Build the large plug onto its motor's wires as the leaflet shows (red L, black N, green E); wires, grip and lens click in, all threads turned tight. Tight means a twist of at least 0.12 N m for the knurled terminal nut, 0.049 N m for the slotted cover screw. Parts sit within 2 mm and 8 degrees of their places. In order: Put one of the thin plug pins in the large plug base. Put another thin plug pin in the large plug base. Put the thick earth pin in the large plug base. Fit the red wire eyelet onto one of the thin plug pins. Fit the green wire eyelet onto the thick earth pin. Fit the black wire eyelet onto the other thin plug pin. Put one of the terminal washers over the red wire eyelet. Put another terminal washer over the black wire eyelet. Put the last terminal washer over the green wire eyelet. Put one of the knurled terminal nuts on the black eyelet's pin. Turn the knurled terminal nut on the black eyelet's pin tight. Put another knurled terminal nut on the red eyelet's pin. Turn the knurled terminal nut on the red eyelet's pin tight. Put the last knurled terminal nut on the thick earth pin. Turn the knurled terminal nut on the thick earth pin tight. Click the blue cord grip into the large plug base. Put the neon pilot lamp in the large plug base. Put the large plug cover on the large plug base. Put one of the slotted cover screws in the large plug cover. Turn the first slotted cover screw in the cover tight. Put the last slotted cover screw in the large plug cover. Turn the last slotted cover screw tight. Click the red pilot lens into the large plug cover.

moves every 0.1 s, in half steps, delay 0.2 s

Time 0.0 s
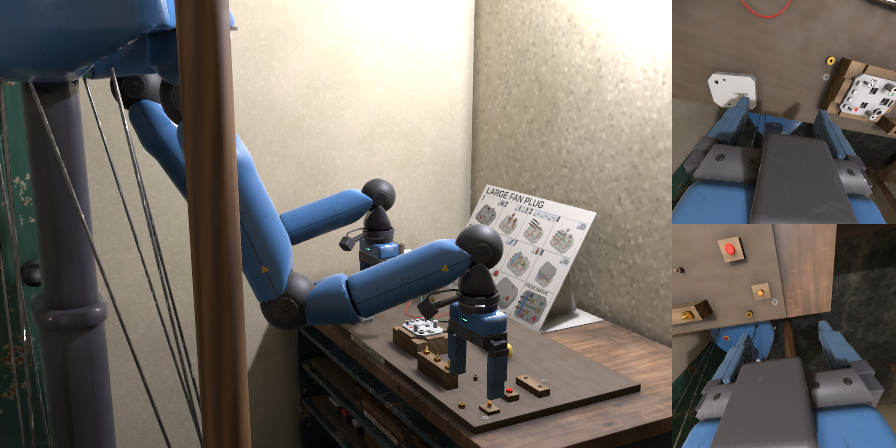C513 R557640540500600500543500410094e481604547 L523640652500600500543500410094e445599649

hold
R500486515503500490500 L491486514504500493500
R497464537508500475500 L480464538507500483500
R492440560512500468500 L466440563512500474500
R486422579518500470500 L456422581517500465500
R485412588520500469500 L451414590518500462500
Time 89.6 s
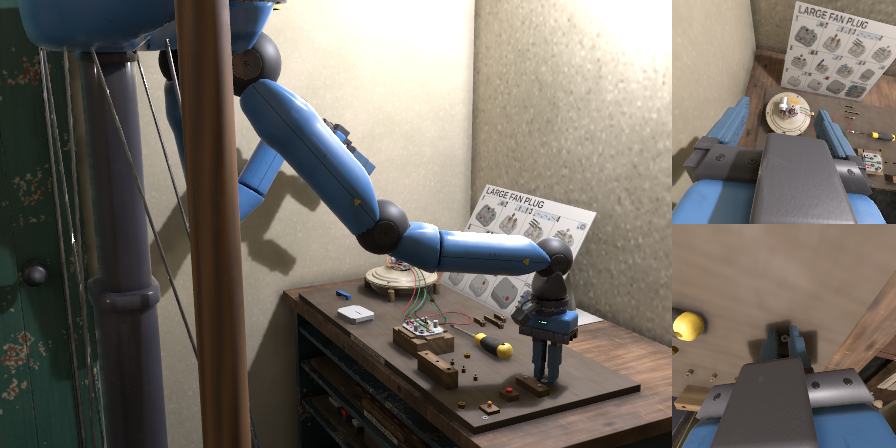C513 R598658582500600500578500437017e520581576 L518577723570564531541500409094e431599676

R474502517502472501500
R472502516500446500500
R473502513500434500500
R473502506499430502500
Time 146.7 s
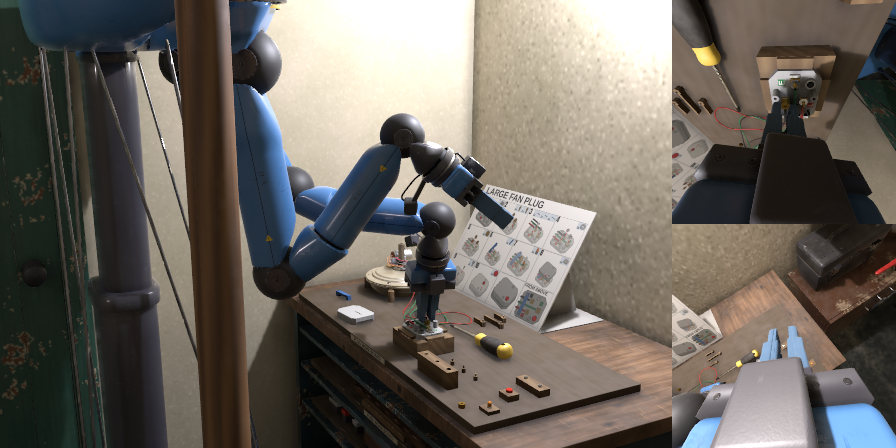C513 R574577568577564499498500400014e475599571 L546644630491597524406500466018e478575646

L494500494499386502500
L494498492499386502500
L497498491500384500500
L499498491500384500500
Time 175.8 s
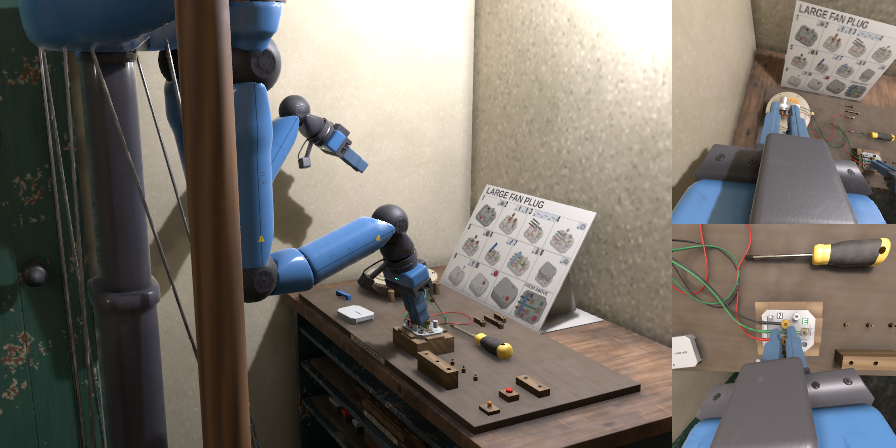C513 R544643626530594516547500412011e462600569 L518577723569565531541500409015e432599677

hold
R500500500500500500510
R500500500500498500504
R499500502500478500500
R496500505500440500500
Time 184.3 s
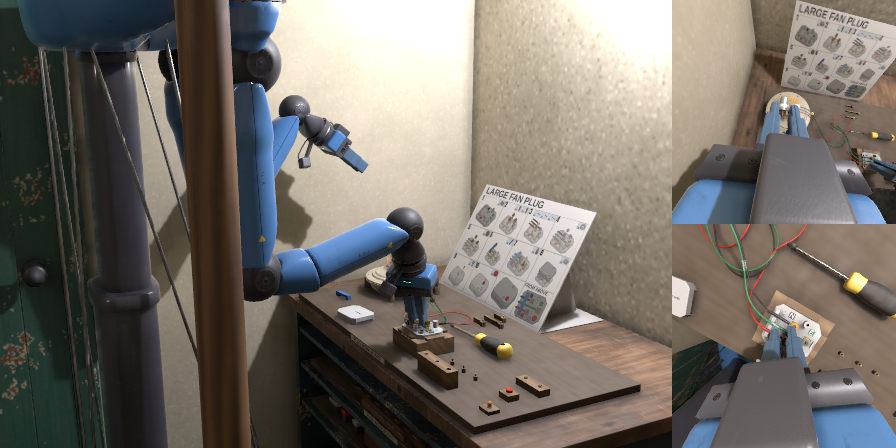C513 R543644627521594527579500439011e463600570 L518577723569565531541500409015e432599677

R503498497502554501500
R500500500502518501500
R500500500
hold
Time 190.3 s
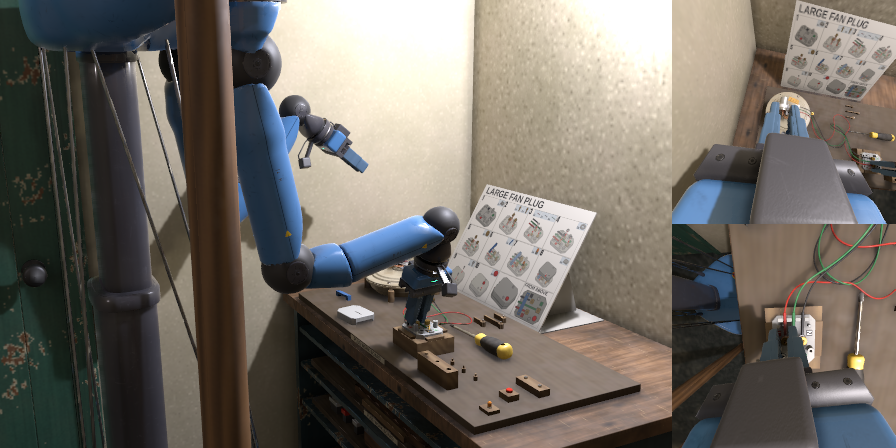C513 R540644627480594528581500558014e480598578 L518577723569565531541500409015e432599677

R506498502498594499500
R508498502500610500500
R508500500500612500500
R509500499500608500500
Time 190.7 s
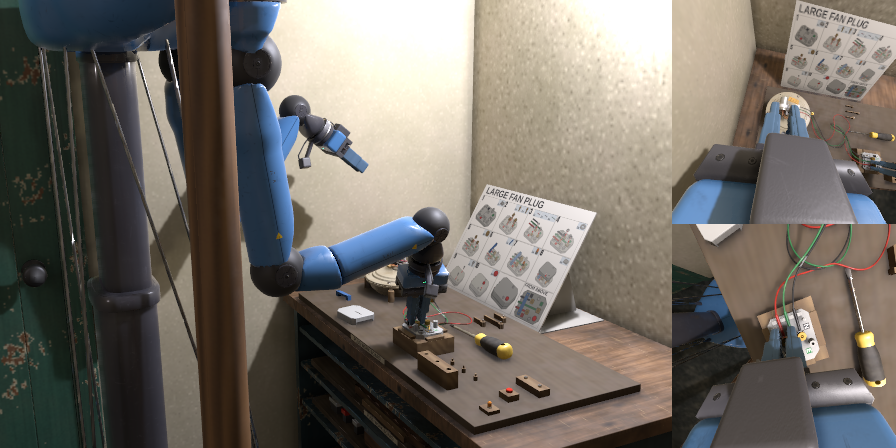C513 R542644627499594534600500503011e471599574 L518577723569565531541500409015e432599677

R508500496500604500500
R506498495500602500500
R506498495500600500510
R504500495503570499504
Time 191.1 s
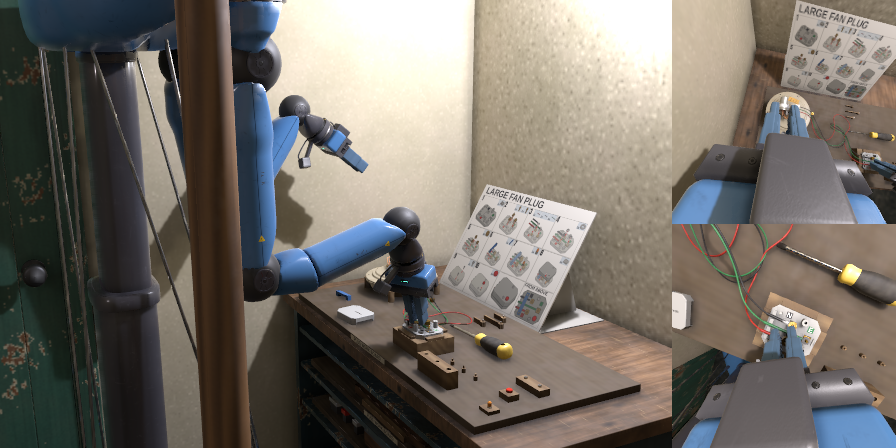C513 R543644626524594524571500430011e463600570 L518577723569565531541500409015e432599677

R501500498503524499500
R497500501500470500500
R496500505499426502500
R494500505499404502500
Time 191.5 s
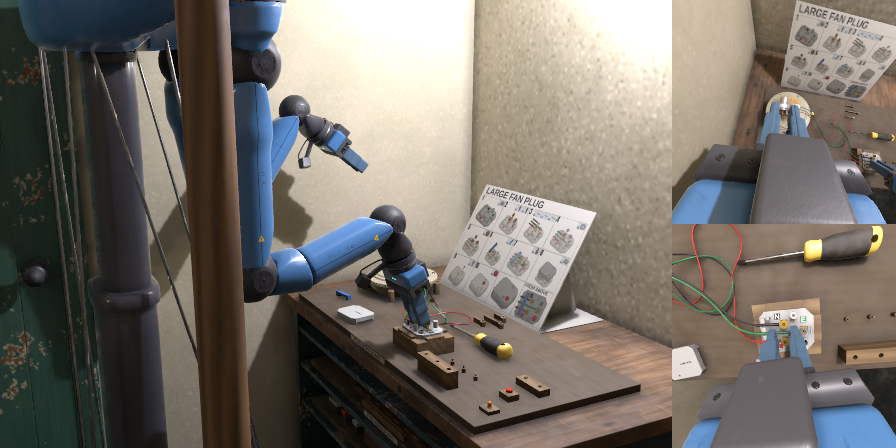C513 R544644626529594519556500417015e462600569 L518577723570565531541500409015e432599677

R494498505500398500500
R492500504500396500500
R491500501500392500500
R490500499500388500500
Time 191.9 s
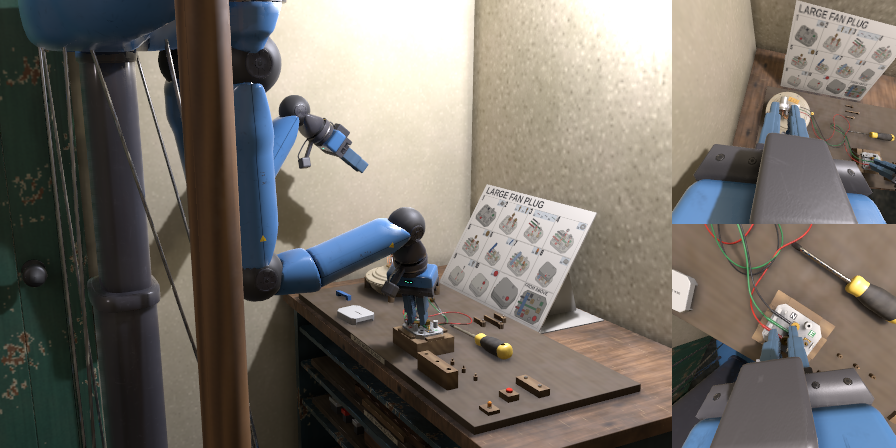C513 R542644627507594533598500478015e467600572 L518577723570565531541500409015e432599677

R490498497500386500500
R492498498500406500492
R498498499500454500500
R500500500500508500500
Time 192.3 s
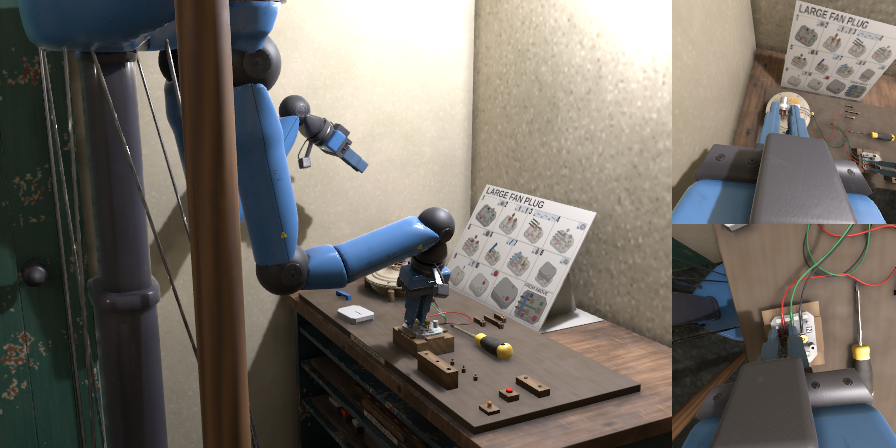C513 R540644627481594529584500555015e479598578 L518577723569565531541500409015e432599677

R504500501500564500500
R506500502500600500500
R508500500500612500500
R508500500500610500500
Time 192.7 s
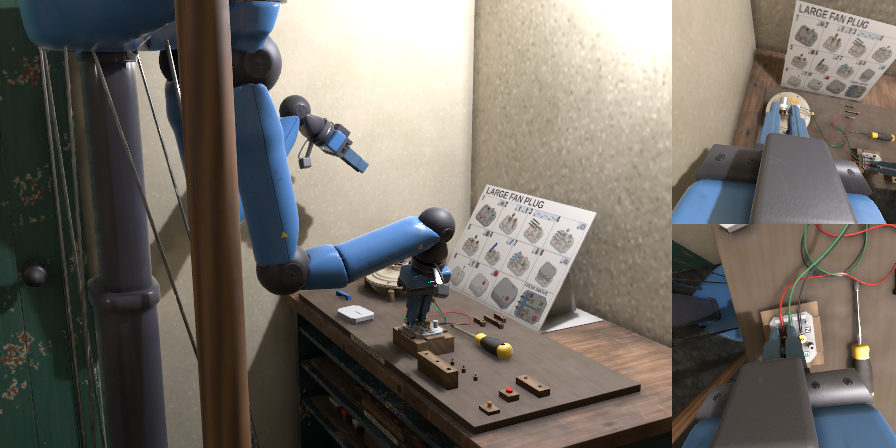C513 R541644627493594533598500520011e473599575 L518577723569565531541500409015e432599677

R507500498500606500500
R507500498500604500500
R506500495500602500500
R506500494502598501500
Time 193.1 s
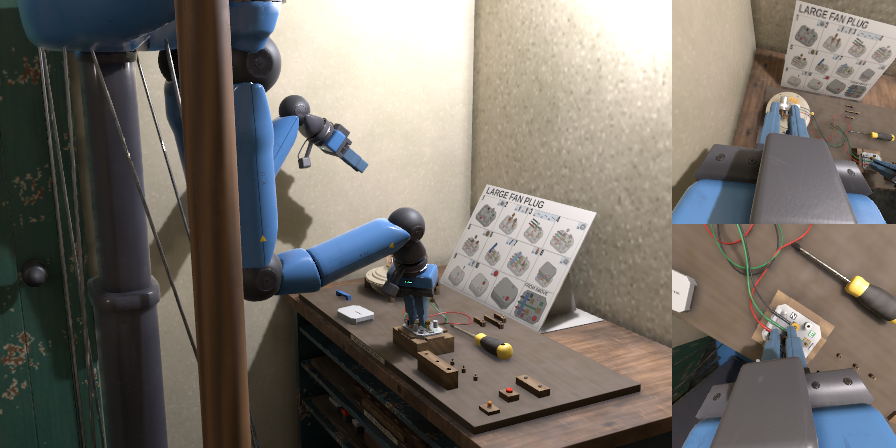C513 R543644627520594527581499442011e463600570 L518577723569565531541500409015e432599677

R503500497502564501500
R500500500502522501500
hold
hold
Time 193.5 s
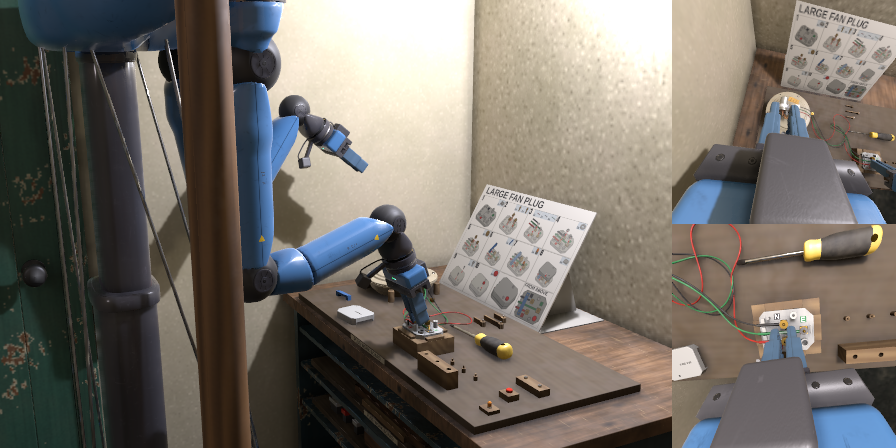C513 R544644626531594515546500411011e462600570 L518577723570565531541500409015e432599677

R500500500500498500510
R499500502500488500504
R497500503500452500500
R496500505500416500500
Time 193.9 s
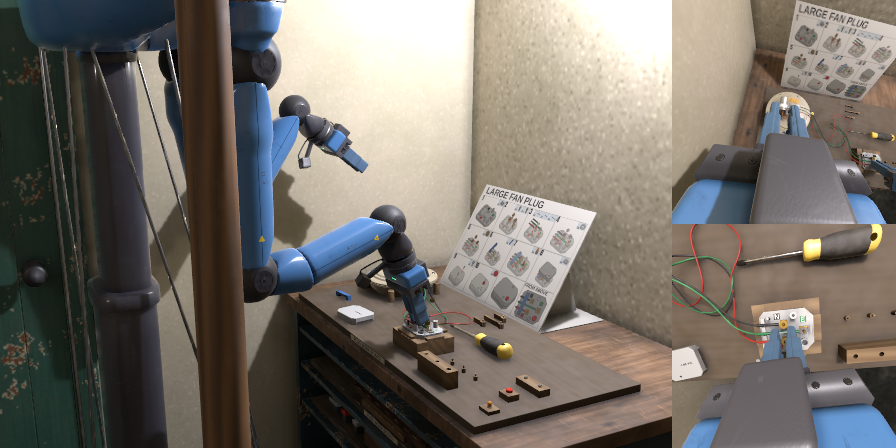C513 R544644626530594517549500413016e462600569 L518577723570565531541500409015e432599677

R494500505500402500500
R492498504500398500500
R491498501500394500500
R491500501500390500500
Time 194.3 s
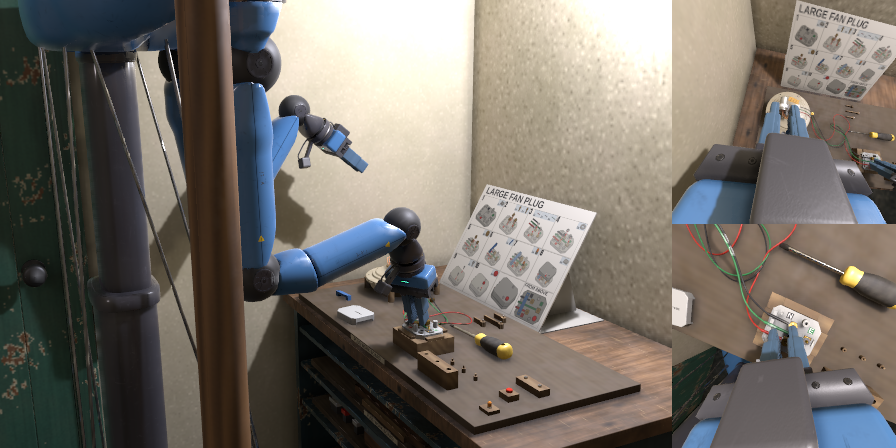C513 R542644627512594532594500465015e465600572 L518577723570565531541500409015e432599677

R492500500500388500500
R492498498500388500492
R494498498500420500500
hold
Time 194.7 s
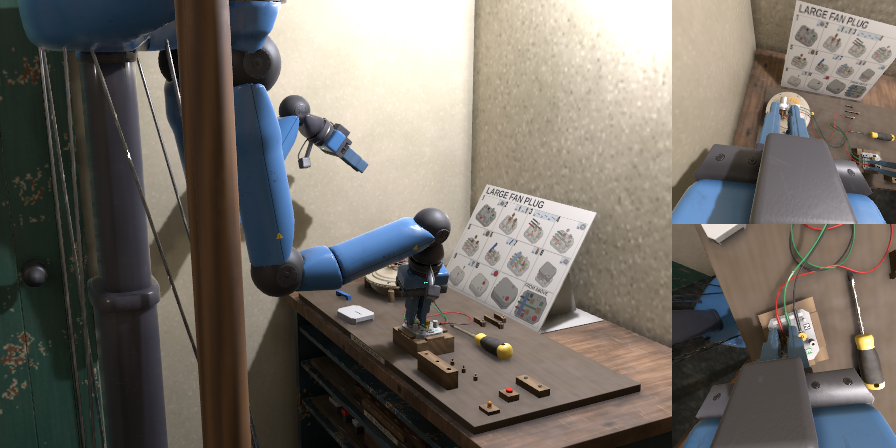C513 R541644627484594530588500547015e478599577 L518577723569565531541500409015e432599677

R500500500498526499500
R504500501498578499500
R508500502501606498500
R508500500501612498500
